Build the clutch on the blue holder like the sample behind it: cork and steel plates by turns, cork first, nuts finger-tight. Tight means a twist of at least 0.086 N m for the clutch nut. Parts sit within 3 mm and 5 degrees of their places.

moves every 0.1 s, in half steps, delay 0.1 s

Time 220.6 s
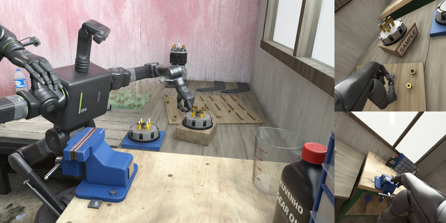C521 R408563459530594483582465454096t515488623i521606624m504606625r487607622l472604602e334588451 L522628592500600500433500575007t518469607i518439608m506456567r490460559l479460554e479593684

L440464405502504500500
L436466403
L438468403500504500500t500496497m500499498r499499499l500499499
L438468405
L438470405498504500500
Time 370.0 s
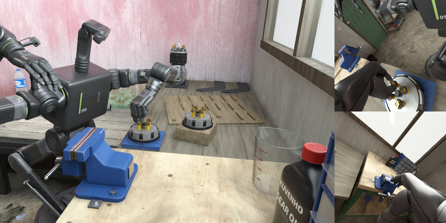C521 R408563459530594483582465454096t515488623i521606624m504606625r487607622l472604602e334588451 L473613523500600500572500569000t518463624i516442625m507455563r490457556l478458551e509582611

L498498504500510500500
L498496502500510500500
L500496502500512500500
L498498502500512500500
L498498502500510498500
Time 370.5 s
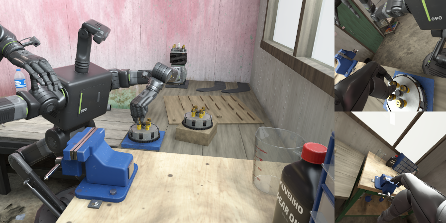C521 R408563459530594483582465454096t515488623i521606624m504606625r487607622l472604602e334588451 L473613523500600500579500562000t518463624i516442625m507455563r490457556l478458551e509583609

L498496504500510498500
L498496504500512500500t498464481
L500498502500512500500e500498492
L500498502500512500500
L498496502500510500500
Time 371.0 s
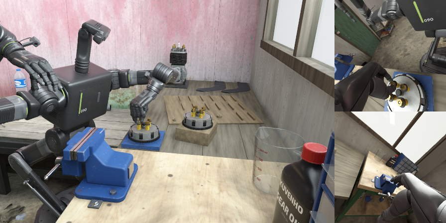C521 R408563459530594483582465454096t515488623i521606624m504606625r487607622l472604602e334588451 L473613523500600500584500555000t517463624i516442625m507455563r490457556l478458551e509583607

L498496502500510500500
L498498502500512500500
L498496502500512500500
L500496502500512500500
L500496502500510500500
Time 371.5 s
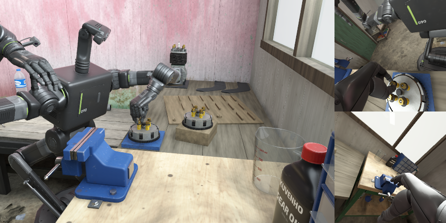C521 R408563459530594483582465454096t515488623i521606624m504606625r487607622l472604602e334588451 L473613523500600500588500547000t517463624i516442625m507455563r490457556l478458551e508584605

L498498504500510500500
L498498504500512500500
L498496502500512500500
L498496502500512500500
L498496502500512500500t498464481i508537478
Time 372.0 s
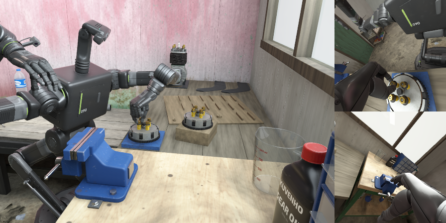C521 R408563459530594483582465454096t515488623i521606624m504606625r487607622l472604602e334588451 L473613523500600500592500539000t517463624i516442625m507455563r490457556l478458551e508585603

L498498504500512500500
L498498502500510498500
L498496502500510498500
L500498504500498500500
hold
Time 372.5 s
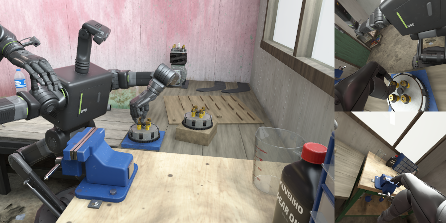C521 R408563459530594483582465454096t515488623i521606624m504606625r487607622l472604602e334588451 L472613523500600500595500532000t516463624i516442625m507455563r490457556l478458551e508585601

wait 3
L498496502t498476490i505526488
Lt499494498i501507498
Lt500501500i500499500
L500494502t500501500i500499500
Lt500501500i500498500
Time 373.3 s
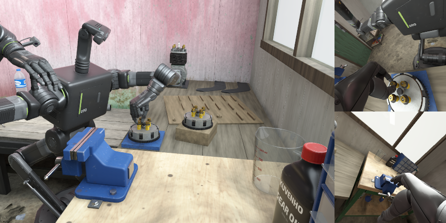C521 R408563459530594483582465454096t515488623i521606624m504606625r487607622l472604602e334588451 L472613523500600500594500535002t516465624i516441626m507455563r490457556l478458551e508585601

L500492504500498500500t500502499i500498499
L500480504500488500500t500503499i500497499
L504468506500474500500
L508472510498448500500t499503500m500500502r500501502l500501501
L513486513500424500500i499500501m500501505r500502504l500501503e507472574
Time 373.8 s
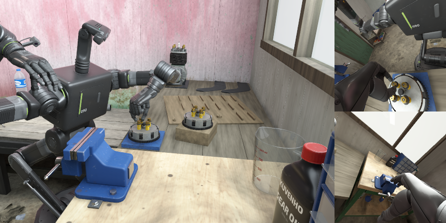C521 R408563459530594483582465454096t515488623i521606624m504606625r487607622l472604602e334588451 L473608524500600500589500546008t516469623i516436625m507455563r490457556l478458551e508582606

L515494517500412500500t499501501m500501504l501502506e504464582
L515496515500406500500m499501507r500501506e497458578
L513498515498406500500i500501500m499500504l500500502e491452568
L513496513498406500500m499499504r500500504l500500502e486448551
L515496515500406500500m500500502l501501502e484444539
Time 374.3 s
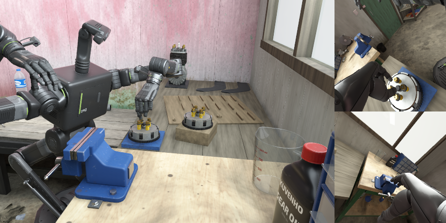C521 R408563459530594483582465454096t515488623i521606624m504606625r487607622l472604602e334588451 L477608527500600500533500595009t515470624i515436626m506457571r490459563l478460556e507572624

L515496515500406500500m500500502r500500502l501501503
L515496515500404500500m500500502
L515496513500406500500m500500502r500501501
L513498511498410500500
L511502512498420500500e478452463
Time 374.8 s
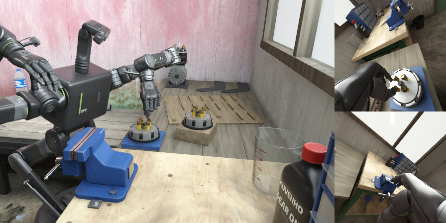C521 R408563459530594483582465454096t515488623i521606624m504606625r487607622l472604602e334588451 L481607530500600500455500589008t515470624i515437626m506457574r490460566l479461559e503559623

L508516510500444500500
L502530506500470500500
L492526494
L485510485
L503500482
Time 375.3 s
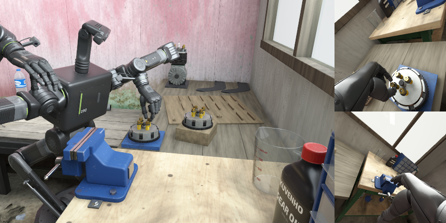C521 R408563459530594483582465454096t515488623i521606624m504606625r487607622l472604602e334588451 L482612531500600500428500569008t515470624i515437626m506457574r490460566l479461559e501555618

L528498491
L535498516
L526498541
L500498548t494494499e498498538
L476498535t494493499e493486518
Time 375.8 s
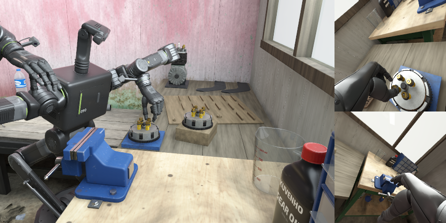C521 R407563459530594483582465454096t515488623i521606624m504606625r487607622l472604602e334588451 L485612532500600500428500569011t517473625i515437626m506457574r490460566l479461559e502557622

L456496504500500500500t499498500
L457498476
L480498459t501501500
L504500458i501508498
L533498481
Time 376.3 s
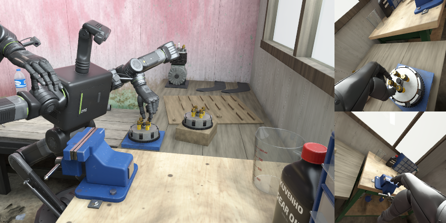C521 R408563459530594483582466454096t515488623i521606624m504606625r487607622l472604602e334588451 L479612531500600500427500569009t513470625i515434626m506457574r490460566l479461559e501554616

L544498508t503500500i500501500
L529496533i500499500
L508498542t496496499
L491498524t492493498
L482498499e493488484
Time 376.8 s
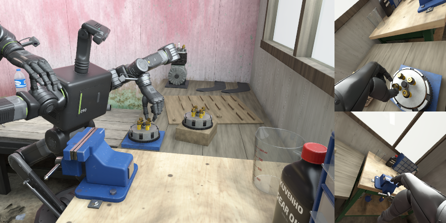C521 R408563459530594483582465454096t515488623i521606624m504606625r487607622l472604602e334588451 L484612533500600500427500569009t516471625i515437625m506457574r490460566l479461559e502557621

L483498489t500499500
L490498494
hold
Lt500501500
hold
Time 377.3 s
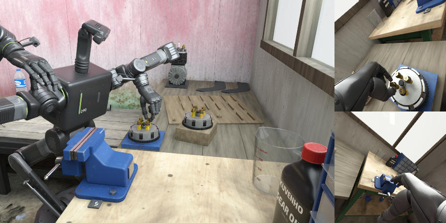C521 R408563459530594483582465454096t515488623i521606624m504606625r487607622l472604602e334588451 L482612531500600500428500569007t515469624i515437625m506457574r490460566l479461559e501556619

L500498502500516500500
L500500502500546500500
L500500504500554500500
L502500506498534500500
hold
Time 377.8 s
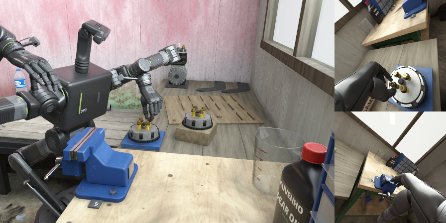C521 R408563459530594483582465454096t515488623i521606624m504606625r487607622l472604602e334588451 L482613531500600500448500585008t515470624i515437625m506456574r490460566l479461559e504561625

hold
hold
hold
hold
Lt500495500i500503500
L498498502
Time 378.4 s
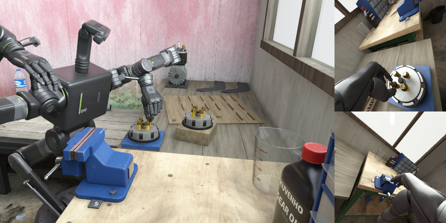C521 R408563459530594483582465454096t515488623i521606624m504606625r487607622l472604602e334588451 L482613531500600500449500586008t515470624i515437625m506457574r490460566l479461559e504561625

L498498502502502500500i500504500
Lt500496500i500504500
L500498502500502500500t501500500i500501500
L500498502498504500500t501486495i502513495m500500499r500499499l500499499
L498498502500510500500t503473488i505525488m500500497r500500497l500500498
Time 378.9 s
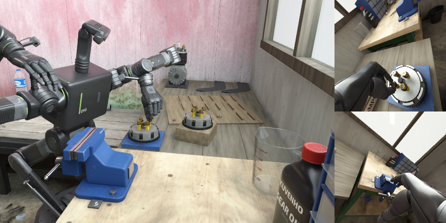C521 R408563459530594483582465454096t515488623i521606624m504606625r487607622l472604602e334588451 L482613531500600500451500587001t515465624i516441625m506457574r490460565l479461559e504561625

L498498502500516500500t505463481i507534481l501500497
L500496502500522500500i507533481m500500497r500500497l501499497e501504514
L500496502498528500500i507533481m500500497r500500497l501499497
L500496502500532500500m500500497r500500497
L500496502500532500500m500500497r500500497l500500498
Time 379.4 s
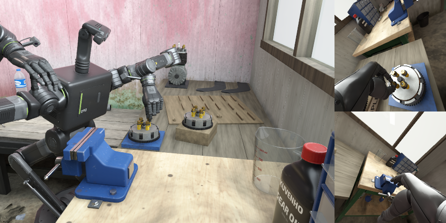C521 R408563459530594483582465454096t515488623i521606624m504606625r487607622l472604602e334588451 L482613531500600500469500595000t516463624i516442625m506456569r490460561l479460555e505564628

L500498502500532500500
L500496502498532500500m500500497r500499497l500500498
L500496502498532500500
L500498502500532500500t502465481m500500497l500499498
L500498502500532500500
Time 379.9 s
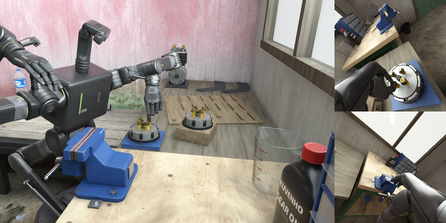C521 R408563459530594483582465454096t515488623i521606624m504606625r487607622l472604602e334588451 L483613531500600500496500600000t518463624i516442625m507456565r491459557l479460552e506569631

L498496502500532500500m500499497r499499499
L498496502500532500500
L498496502500532500500e504512496
L498498502500532500500i507534481r500498499l500499500
L498496502500532500500
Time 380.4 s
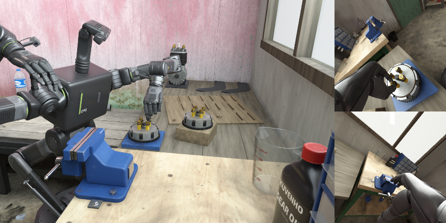C521 R408563459530594483582465454096t515488623i521606624m504606625r487607622l472604602e334588451 L483613531500600500523500597000t518463624i516442625m507455563r490458556l478459551e507573630

L498496502500532500500
L498498502500532502500
L498498502500524500500
L498496502500516500500t500466482i507534480
L498496502500512500500
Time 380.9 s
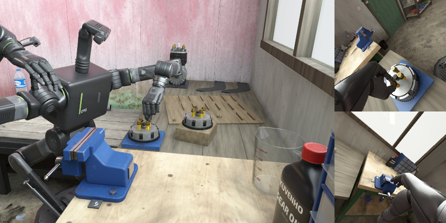C521 R408563459530594483582465454096t515488623i521606624m504606625r487607622l472604602e334588451 L483613531500600500544500590000t518463624i516442625m507455563r490457556l478458551e508577627

L498496502500512500500
L498496502500512500500
L498496502500510500500
L498496502500510500500
L498498502500510500500
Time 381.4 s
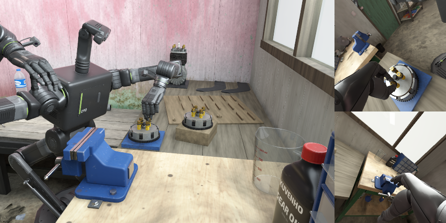C521 R408563459530594483582465454096t515488623i521606624m504606625r487607622l472604602e334588451 L483613531500600500552500586000t518463624i516442625m507455563r490457556l478458551e509579626

L498498502500512500500
L498496502500512500500t499466482i507535480
L498496502500512500500
L498496502500512500500e500496492
L498498502500520500500
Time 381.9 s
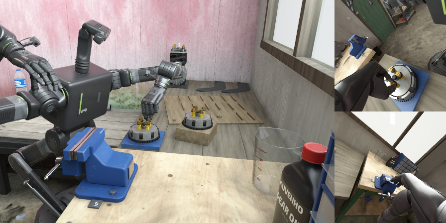C521 R408563459530594483582465454096t515488623i521606624m504606625r487607622l472604602e334588451 L483613531500600500560500580000t518463624i516442625m507455563r490457556l478458551e509580624

L498496502500526500500
L498498502500530500500
L498498502500532500500
L498496502500534500500
L498496502500532500500t498466482i507535479
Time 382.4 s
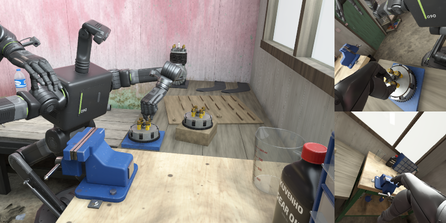C521 R408563459530594483582465454096t515488623i521606624m504606625r487607622l472604602e334588451 L483613531500600500578500563000t518463624i516442625m507455563r490457556l478458551e509582618

L500498502500490500500
hold
hold
hold
L500498502
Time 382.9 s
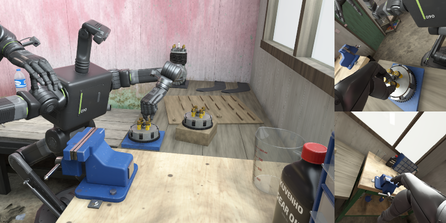C521 R408563459530594483582465454096t515488623i521606624m504606625r487607622l472604602e334588451 L483613531500600500575500566000t516463624i516442625m507455563r490457556l478458551e509582619

Lt499478491i504523490
L498496502t500496499i501504499
Lt500501500i500499500
L500496502t500501500i500499500
L500496502t500501499i500498499
L500494502t500502499i500498499
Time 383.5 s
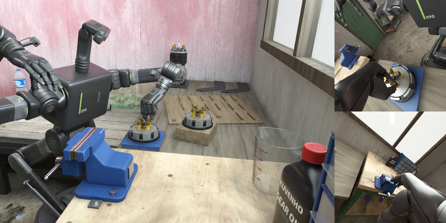C521 R408563459530594483582465454096t515488623i521606624m504606625r487607622l472604602e334588451 L483612531500600500575500566003t517466624i516440625m507455563r490457556l478458551e509582619

L498488502500496500500i500498500
L498474500500486500500
L498468498500466500500t499502501i499500501m500500502r500501502l500501501e495468518
L498478494500440500500t499502501m500501507r500502506l500500503e491458532
L498492490500420498500i499500500m500501505r500501504l500501504
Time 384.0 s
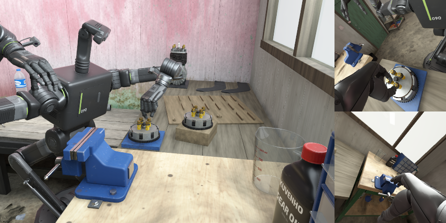C521 R408563459530594483582465454096t515488623i521606624m504606625r487607622l472604602e334587451 L482608530500600501564500577007t516469624i515437625m507455564r490457557l478459552e509576622

L497498488498410498500m500503505r500503504l501503504
L495498486498410500500m500502504r500502504l501502505
L495498486498408500500e480436501
L495498484498406500500m500500502e477430479
L495498484498406500500m500499502r500500502l500500501e472428459
